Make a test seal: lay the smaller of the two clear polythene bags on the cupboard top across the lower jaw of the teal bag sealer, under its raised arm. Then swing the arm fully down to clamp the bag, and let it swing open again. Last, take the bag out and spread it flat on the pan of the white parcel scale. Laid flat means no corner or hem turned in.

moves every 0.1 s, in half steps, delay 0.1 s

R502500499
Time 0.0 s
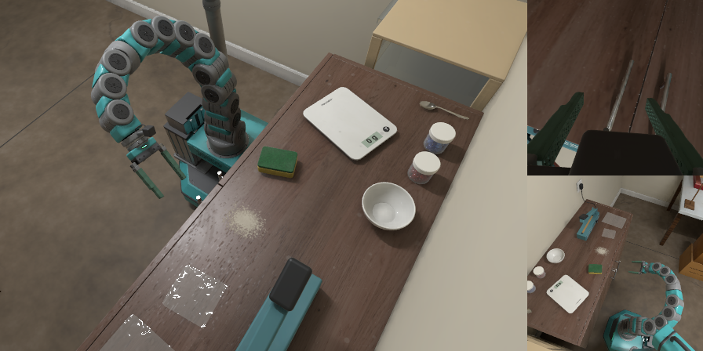C559 R429714371555563445552526581080e403664469

R502496499
R502484499e500484500
R503468500e500466500
R503458500e500456500
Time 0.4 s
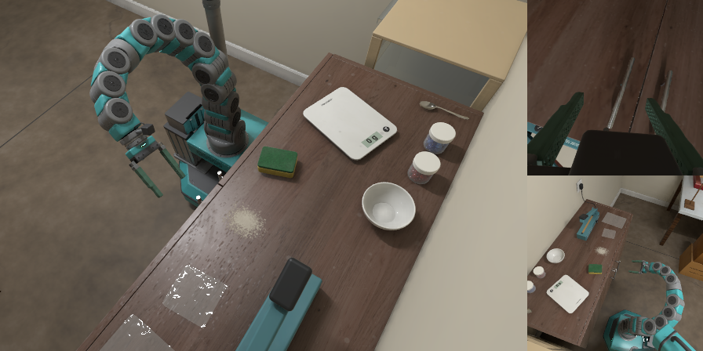C559 R429711370555563445552526581080e403663469

R502448499e503452500
R502446499e503452500
R502454499e500456500
R502458499e500458500
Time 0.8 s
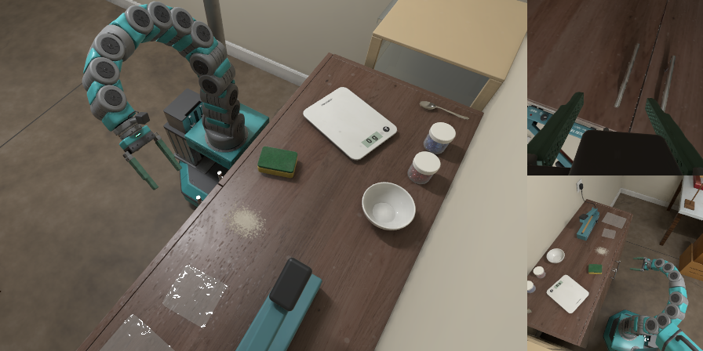C559 R429700371555563444552526581080e403652469

R503460500e500460500
R503460500e498462501
R502462499e498462501
R502470499e497464500
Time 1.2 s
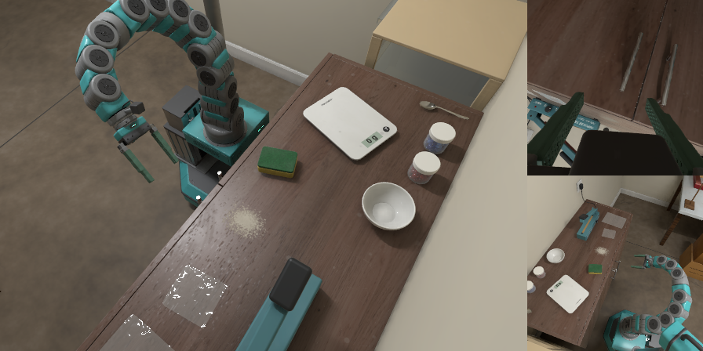C559 R429691371555563444552526581080e403643469

R502482499e497474500
Re498490501
hold
hold
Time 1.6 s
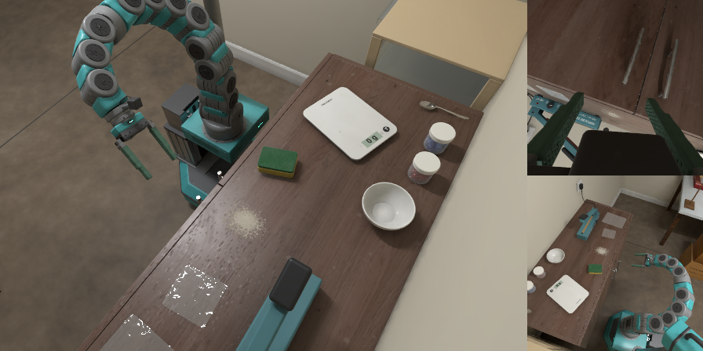C559 R429688370555563445552526581080e402638468

hold
hold
R511490483497494505460
R520480462493488514460
R528470443489484517460
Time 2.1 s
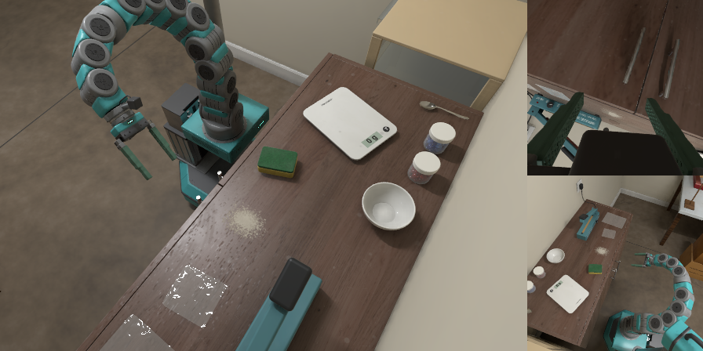C559 R429687369555563445551528582080e403637467

R530460433485482520500
R530454427484480521461
R530452427482480523500
R530450427481480521500
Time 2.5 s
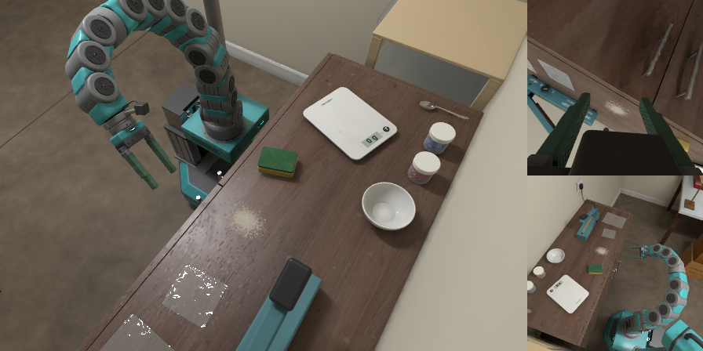C559 R435679355552567447533541585059e408632452

R530450427481480521500
R532456426481480521500
R536458428481480521500
R538464427481480521500
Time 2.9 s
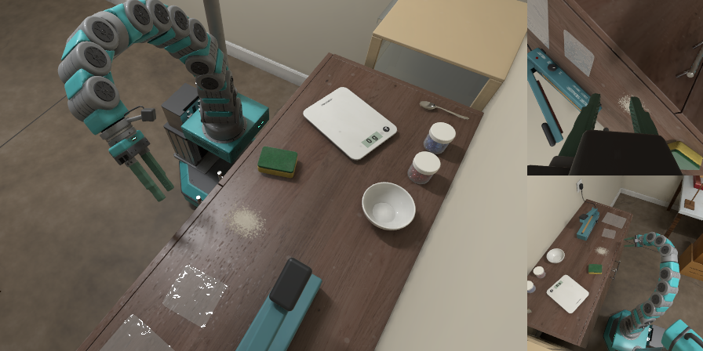C559 R441668339550569447511556582038e415628436

R539472425481480521500
R541484424483480520500
R544490421481482521500
R547502419481482521500
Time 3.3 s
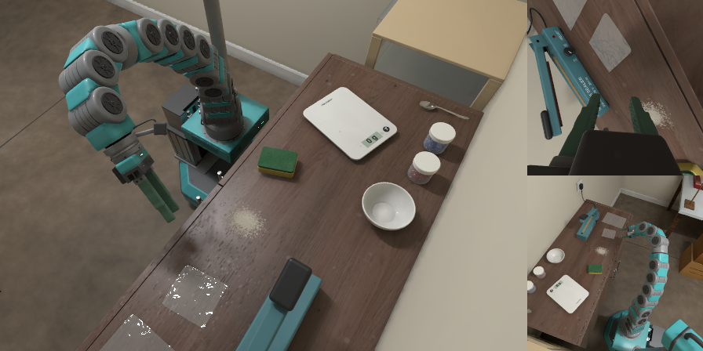C559 R450662323547570446488565575038e424629418

R548512418481480518500
R548528418483482517500
R545532423483484517500
R536530441486488514500
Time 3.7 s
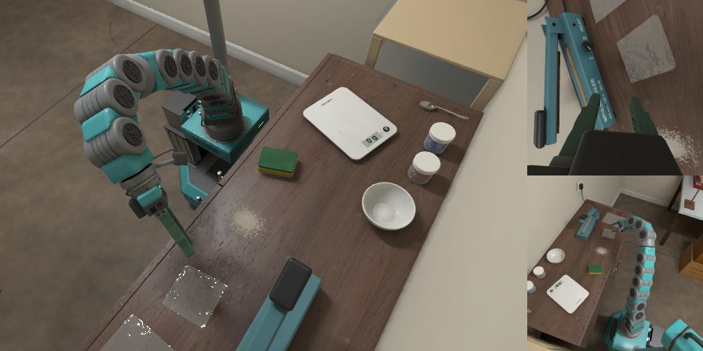C559 R460665304545570445467570563038e434636400

R522524458489492509500
R512512480
R502502496
hold
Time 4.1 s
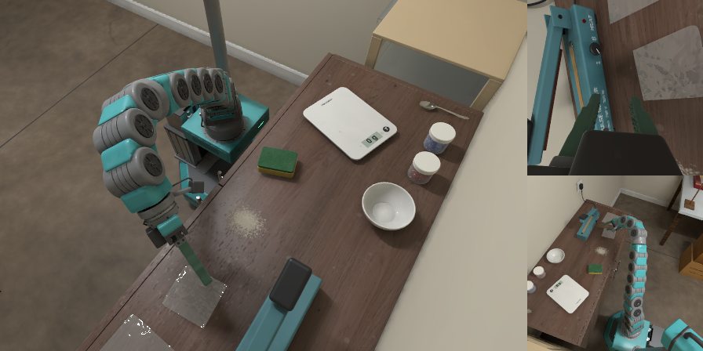C559 R466670294543570443457571556038e440641391

hold
hold
hold
R498494501
R498494504
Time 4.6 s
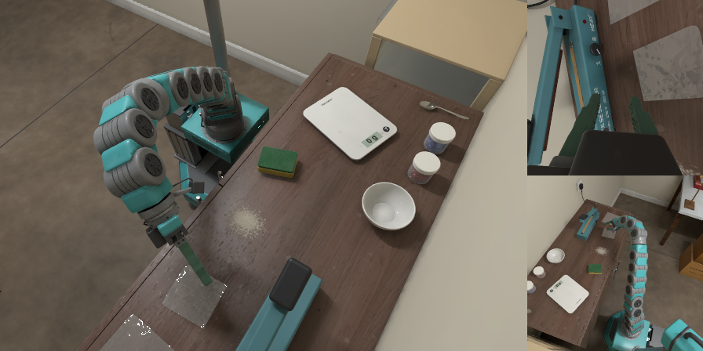C559 R466670294543570443458572555038e439641392

R498496504
hold
hold
hold
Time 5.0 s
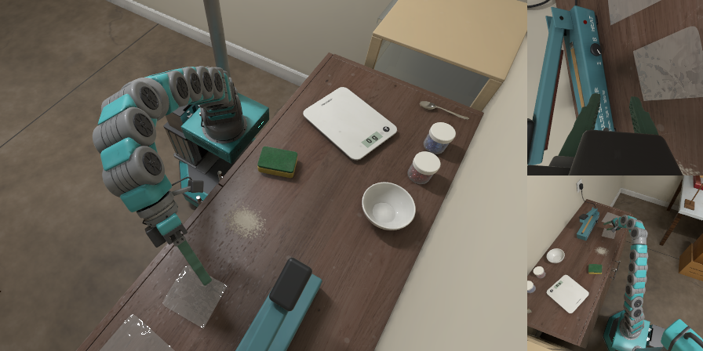C559 R466670295543570443458572555038e439641392

R495518488501496502500
R491540474503494503500
R489560465507492505500
R489566465507490505500
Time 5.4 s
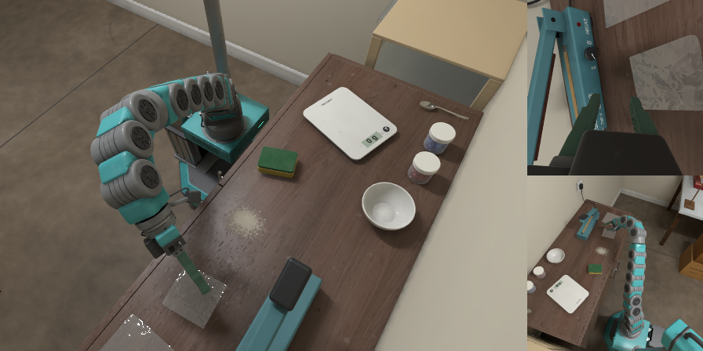C559 R465676291544571446455570555038e439645387

R494558477504492505500
R498540494503494503500
R500520506
R498516504500498500500
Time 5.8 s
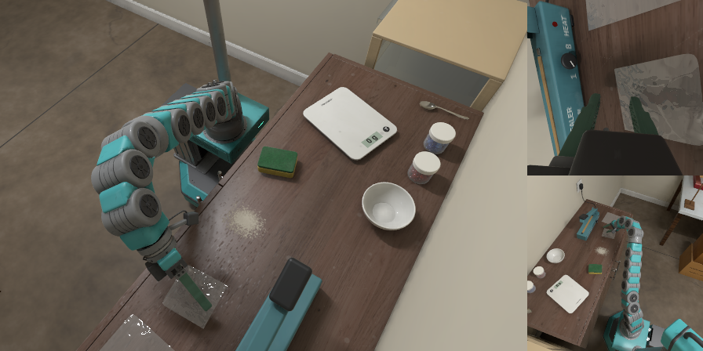C559 R463687286545574451450567555038e439654378

hold
hold
hold
hold
R482500510499504498500
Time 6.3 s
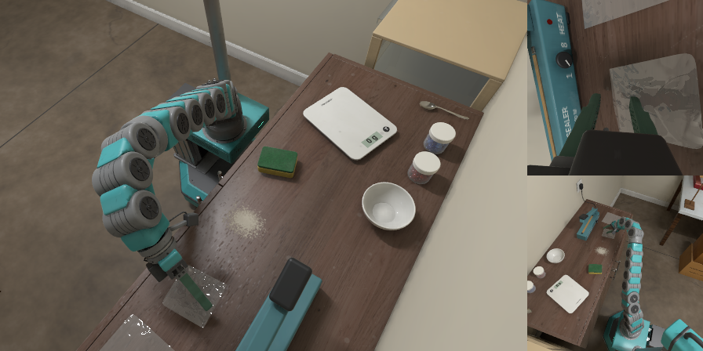C559 R463688287545574451450567554037e438654379

R462500524499506498500
R446500535496508498500
R437500543496510498500
R432500547497510497500
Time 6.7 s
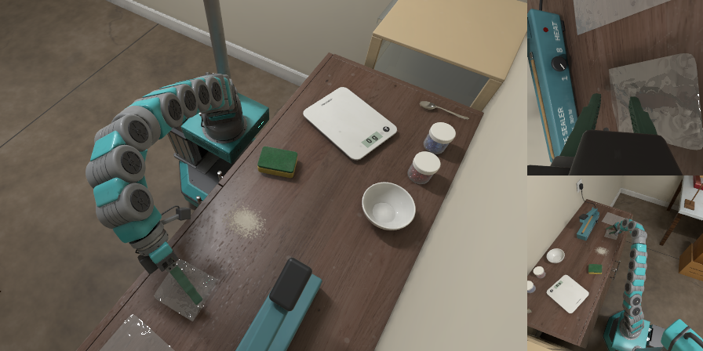C559 R457688291544572447453569555037e433649387

R434500542497508497500
R446500535497506497500
R459496526499506498507
R473480520495500497500
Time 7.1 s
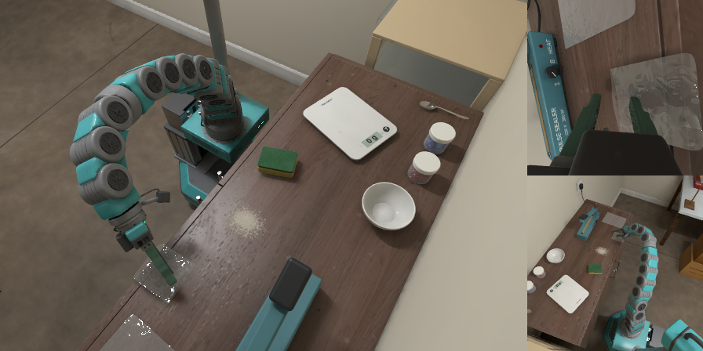C559 R443688300543569442458572555037e422644400

R477464519491494492500
R465466530491482492500
R448482541492470494500
R444492545495464494500e444538479
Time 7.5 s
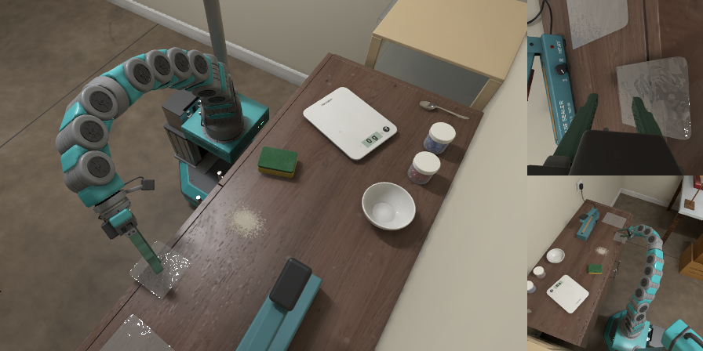C559 R436683305549564441459577549044e414644405

R445502546495466494500e444542474
R451522541490472488500e437548493
R457536533486482483500e435548513
R470544523487490482500
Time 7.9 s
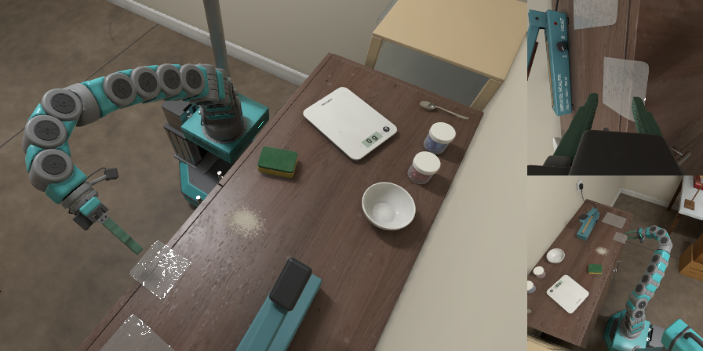C559 R424684314566557451454582533044e401652404

R480538514490496485500
R494524508495498491500
hold
hold
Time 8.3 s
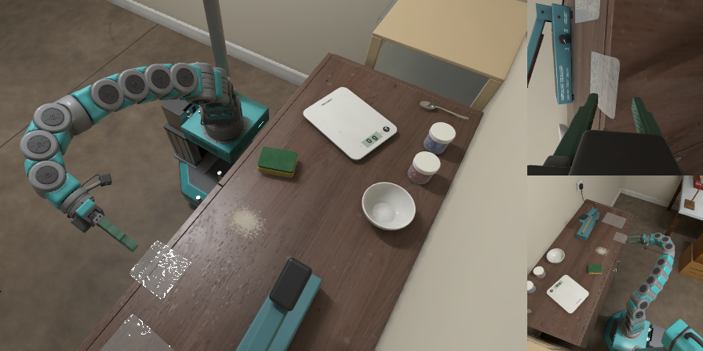C559 R419692318574545450462589525044e393661408

hold
hold
hold
R503500500
hold
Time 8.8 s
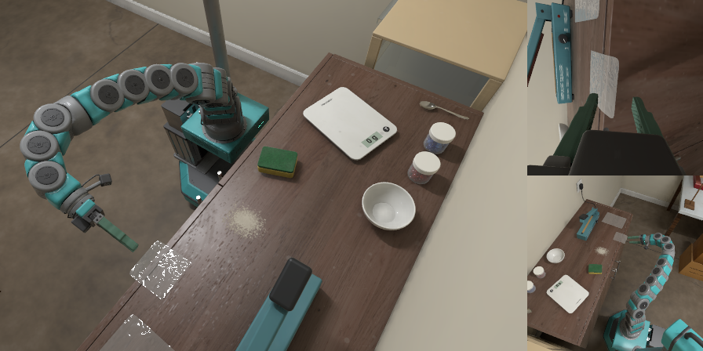C559 R419692318574545450462589525044e393661408

R503500500
hold
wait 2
R518500487498502494500
R535502476494502490500
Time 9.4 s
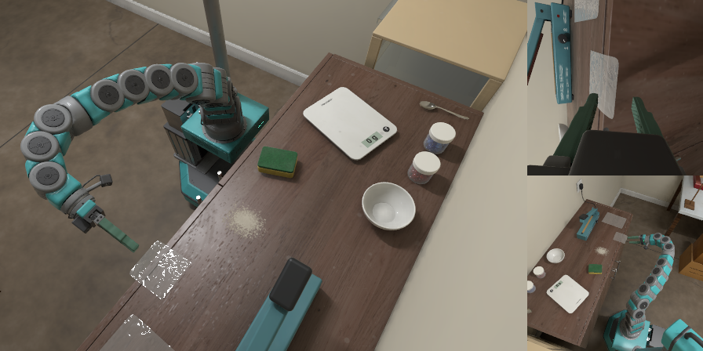C559 R420692317574545450463589525044e393661408

R539498475494500490500
R532492479495500494500
R518494487
R506496498499500498500
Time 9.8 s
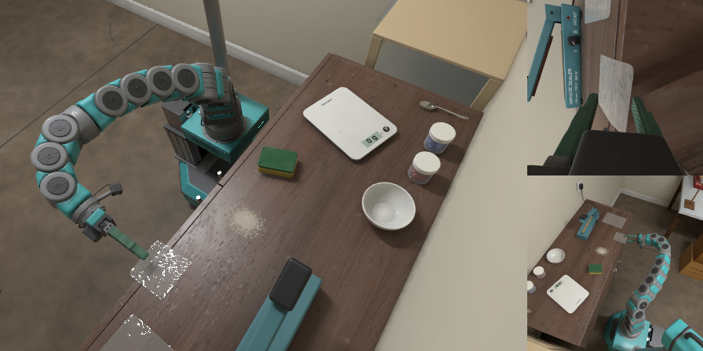C559 R427692312577538448469592522044e395663405

hold
R501500502500500500460
R503500500500500500460
R501498502500500500460
R501498502
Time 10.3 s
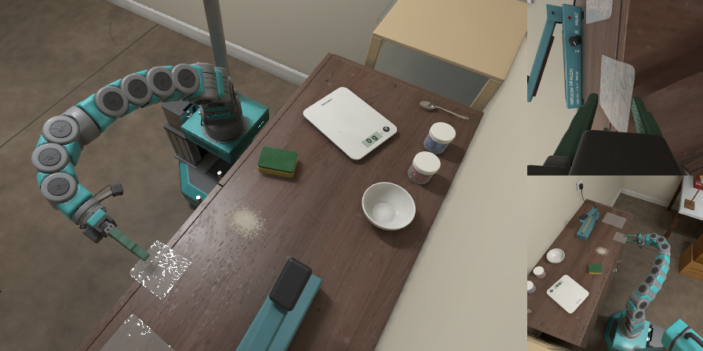C559 R428692312577538448469593521043e395664405

R501498502500500500461
hold
hold
hold
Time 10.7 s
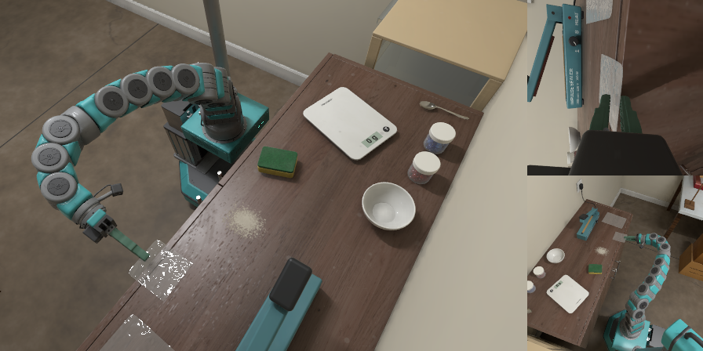C559 R427692312577538448469593522008e395664405

hold
hold
hold
hold
R503468500495500494500
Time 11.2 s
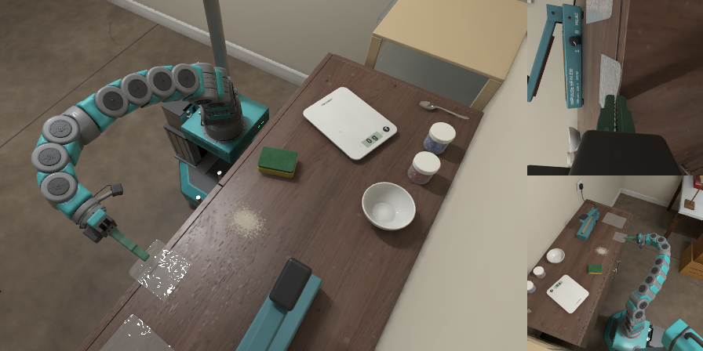C559 R427692312577538448469593522002e395664405

R510436499490500488500
R532424494488500486500
R553428489490500485500
R575444487
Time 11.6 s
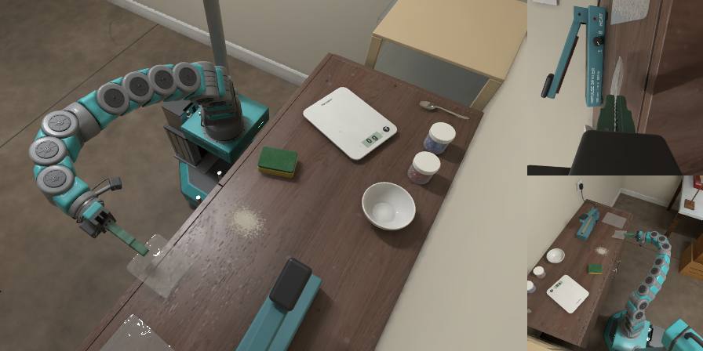C559 R432679311580528446477596515002e396662406

R586458485496500495500
R594466484497498497500
R594468484497498497500
R591464484
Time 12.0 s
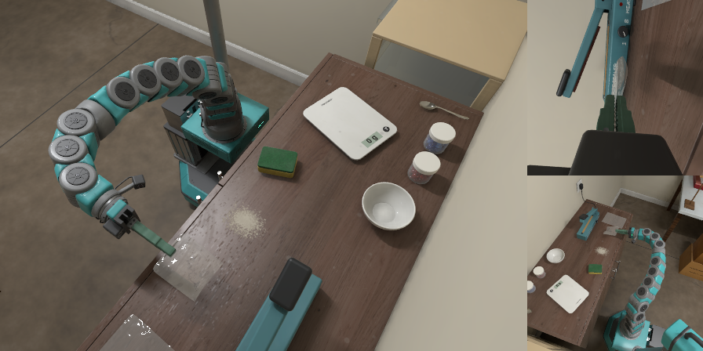C559 R451670307581524447480597513002e404657404

R591464484497500497500
R594468484497498497500
R591472478
R591482471499500498500
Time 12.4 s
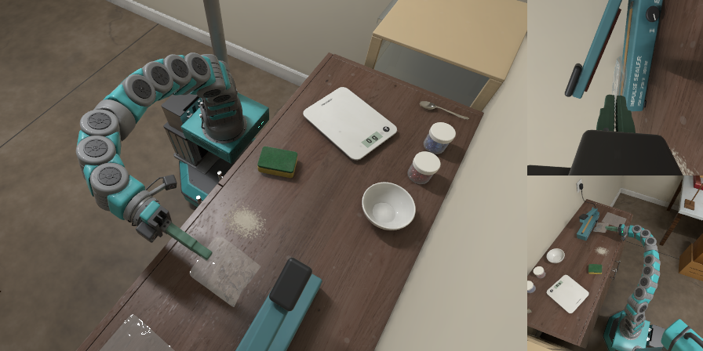C559 R471663302582522448482598512002e415653401

R588492462
R584502453
R581508450
R574516454
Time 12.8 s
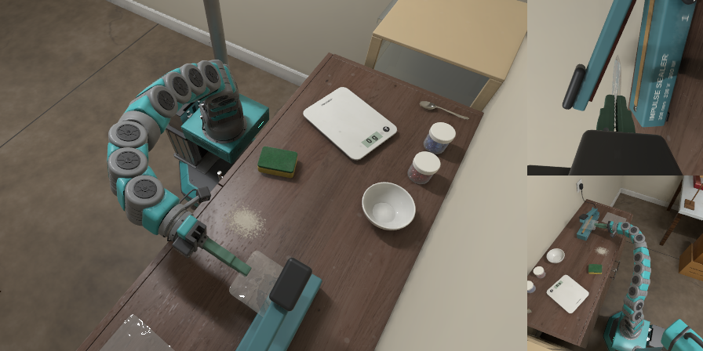C559 R490662293583522448482598512002e429653392

R559526461e544520463
R529540476
R502550493501500502500
R482542507501500504500
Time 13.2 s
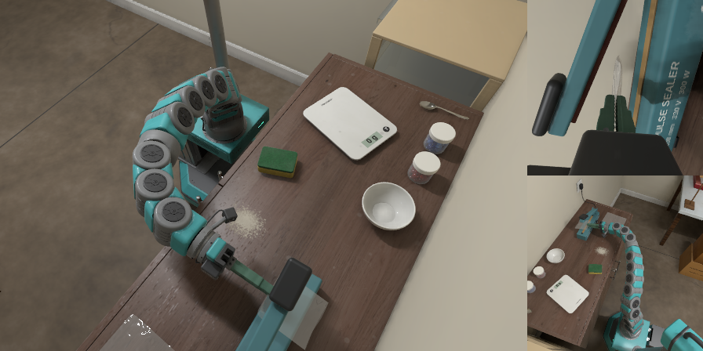C559 R501670286583521448482598511002e439658384

R473530512501500504500
R472516513504500505500
R479510510504500505500
R490504506
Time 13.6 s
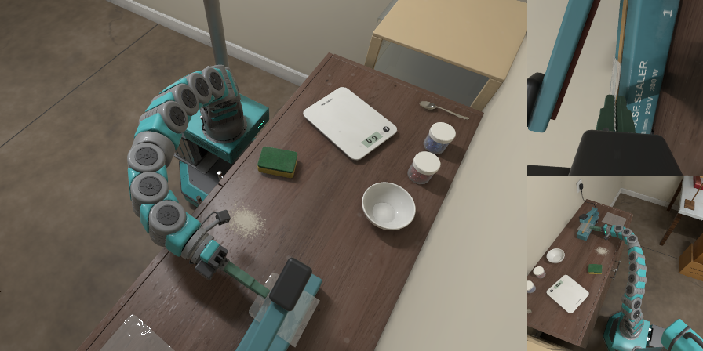C559 R496676288582525448479597513002e435659385

hold
hold
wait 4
R497496503
hold
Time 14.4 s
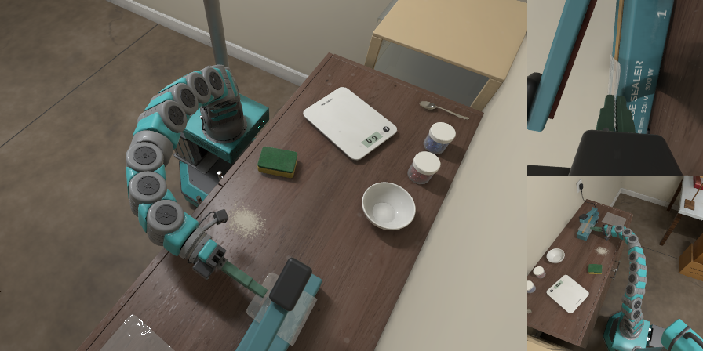C559 R495676288582525448479597514002e434659386

hold
hold
R500498503500500500522
hold
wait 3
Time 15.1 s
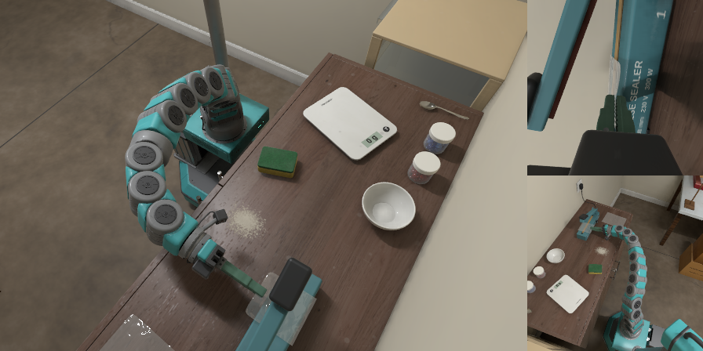C559 R495676288582526448478597514007e434658386

hold
hold
hold
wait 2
R489496509
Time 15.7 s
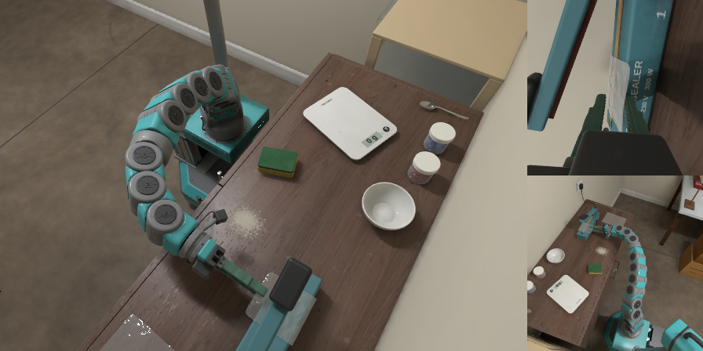C559 R495676288582526448479597514024e434659386

R476496518
R462494527
R459490529500502500476
R477462519501510502500
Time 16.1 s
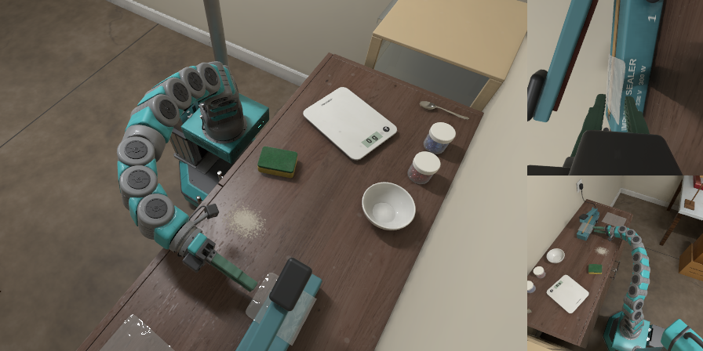C559 R489676292581525447479597514024e430657389

R498430507503520503500
R513414503504526505500
R513404500503532503500
R513400503501534504500
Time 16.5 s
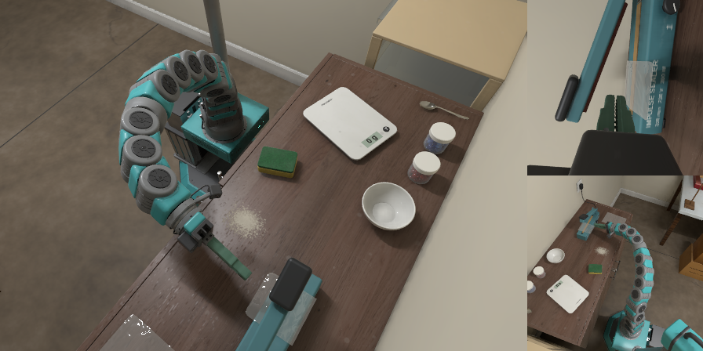C559 R488661293571528436479596519000e431647398

R514402501503532503500
R527416488503528503500
R542436475501524502500
R562464459
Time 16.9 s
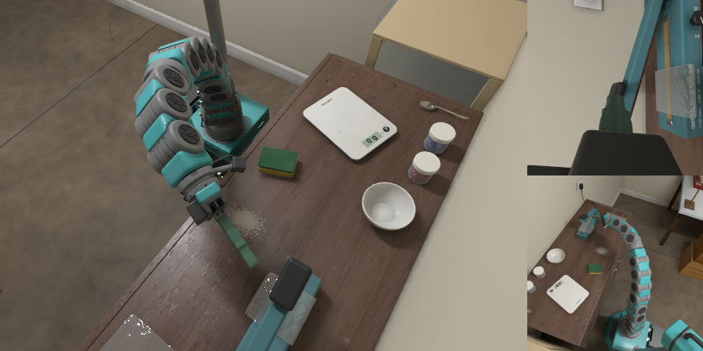C559 R493641291554532422482595526000e446633405

R572492452497506500500
R562528474503502503500
R544552505509500505500
R526566522514500507500
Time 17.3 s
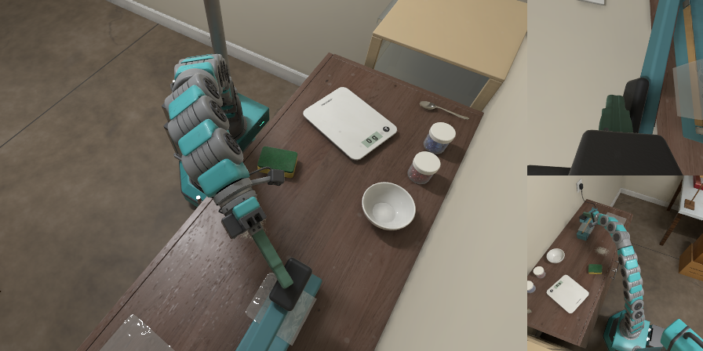C559 R506643284550535421481594529000e459636397

R523576525516498510500
R520574520516498510500
R516562513512498508500
R513550510511496507500
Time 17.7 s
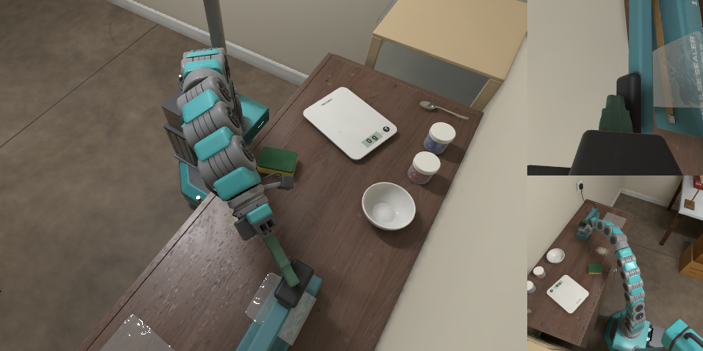C559 R509656288547545424476589538000e463636400

R512546508509496505500
R511540507
R511536504
R511532504
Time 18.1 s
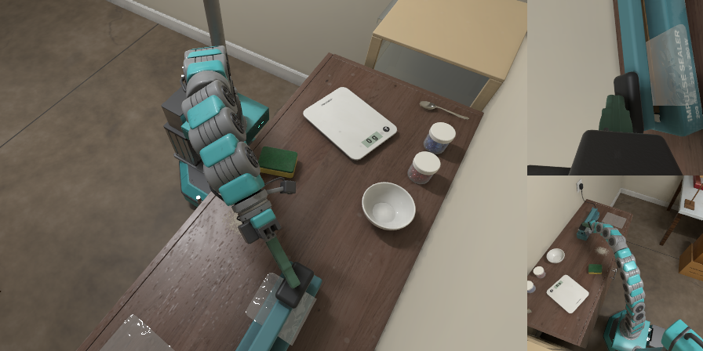C559 R510663289546548425474588540000e464637400

R510528502
hold
R510524502
hold
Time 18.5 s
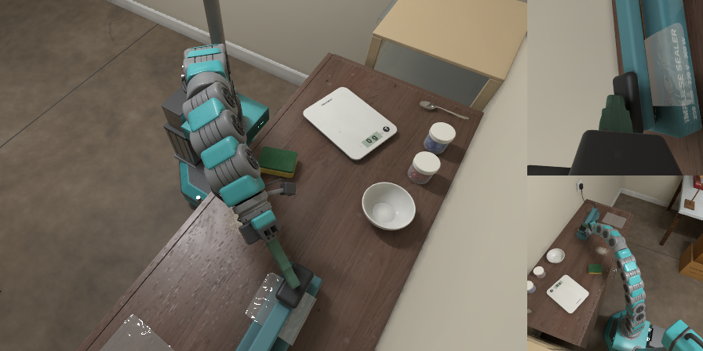C559 R510664289546547425474588539000e464637401

hold
R508502501506498500500
R506480498504498499500
R502452493496496495500
R501438489492496494500
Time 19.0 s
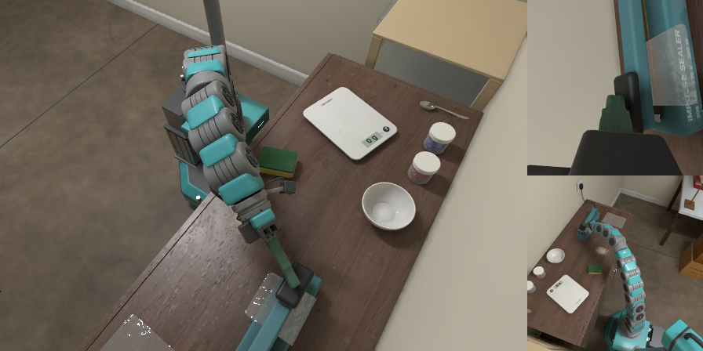C559 R509661289546547425475588539000e464636400

R497434484491498492500
R490428482487500490540
R477432488487498490540
R460438502488498492540
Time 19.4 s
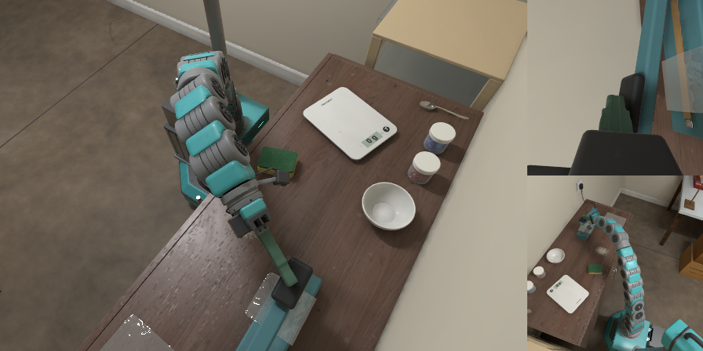C559 R507645285549537421480593531000e461636398

R435452528493500495540
R424474546497498500533
R438512539501486502500
R461550522504472505500
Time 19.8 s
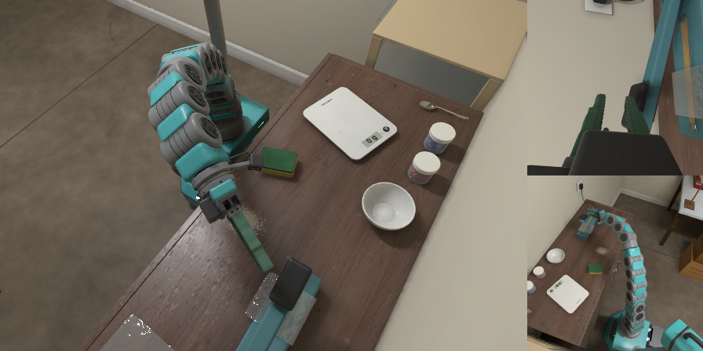C559 R495635290552530420483595525029e451632404

R475572511504466505500
R480580507504466505500
R484586509507464505500e455548446
R484590509507466505500
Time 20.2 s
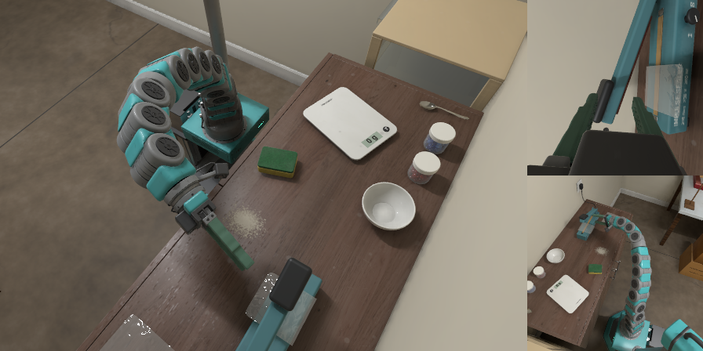C559 R488649293567534434475594523044e438639399

R485596504505474506500
R497592503505482506500
R503578500504490505500
R503558500504496505500
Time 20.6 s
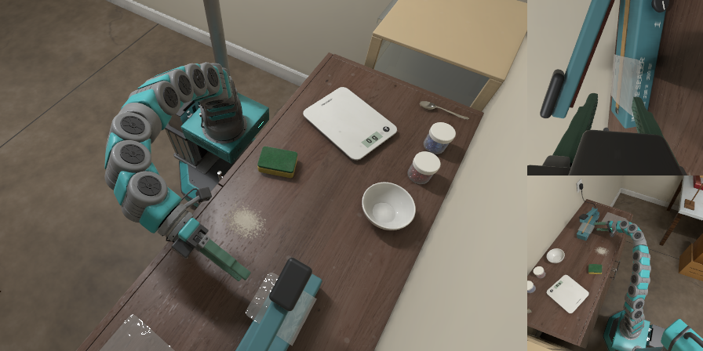C559 R486669294577539449467592521044e432649390

R501530502
hold
hold
hold
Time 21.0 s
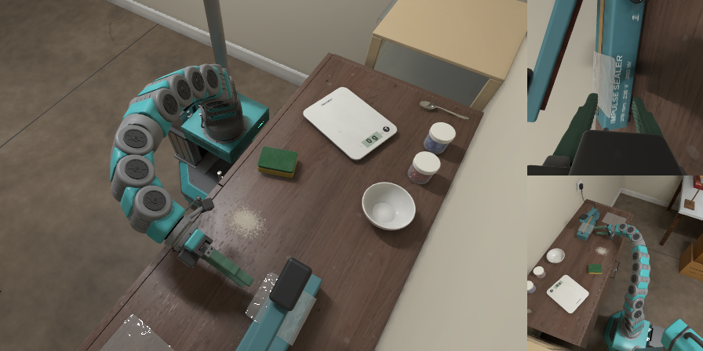C559 R486678294577541451465591522044e431651389

R518500487
R536502478499500498500
R540500477496500495500
R533492483496500493500
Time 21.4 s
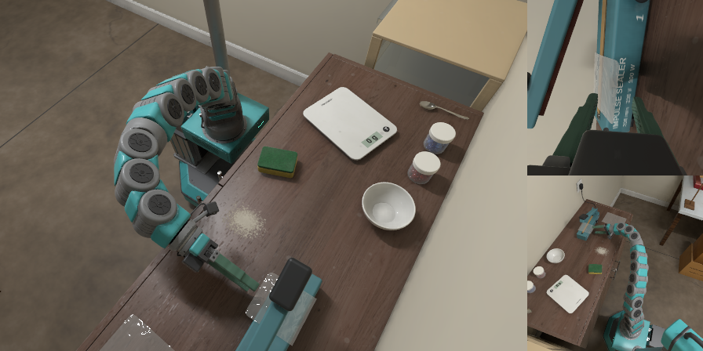C559 R490678291577541451465591522044e435653386

R518492490
hold
hold
R500498503497502500460
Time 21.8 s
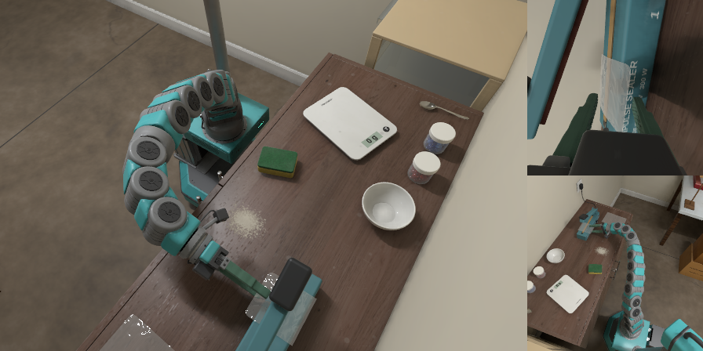C559 R495677288579538451468593520044e437655383

R500498503498502501460
R500498503500500500460
hold
R500498503500500500460
